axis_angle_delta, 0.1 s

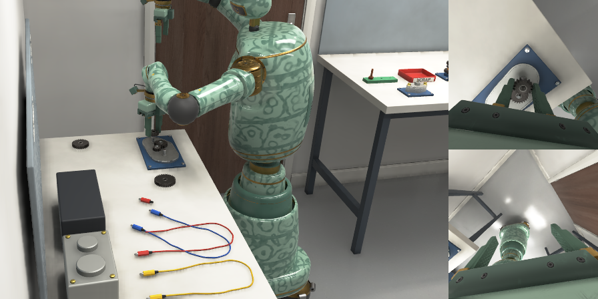R 493 -242 248, 0 0 -100, 0 -100 0, 110. L 394 268 59, 1 1 -100, -53 -85 -1, 37. Base. Camera -62 2043 948, 10 -88 -46, -99 -15 7

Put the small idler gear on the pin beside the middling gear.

right position: 0.0 0.0 0.0
left position: 0.0 0.0 -0.5; rotation: 0.00 0.06 1.00 0.5; gripper: 2.7
base: 0.0 0.0 0.0
